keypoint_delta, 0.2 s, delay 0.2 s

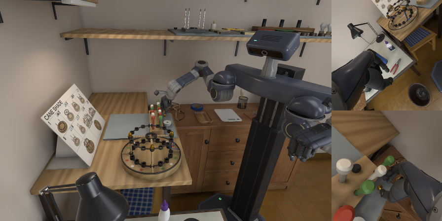R 11 583 1185, 0 100 0, -32 0 95, 24, tips 15 27 124, 23 66 125, 6 66 126, -10 40 66, -21 40 59. L 447 407 504, 0 100 1, 100 0 -6, 7, tips 15 -31 125, 15 -62 125, 6 -44 74, -10 -41 66, -21 -39 59. Base. Camera 639, 1 44 90, 100 -3 0

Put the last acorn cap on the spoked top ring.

R501525499499500505501500496t499500501i500500500m500500500r500500500l500500500 L500500500495500501504500500t500500500i499500500m500500500r500500500l500500500
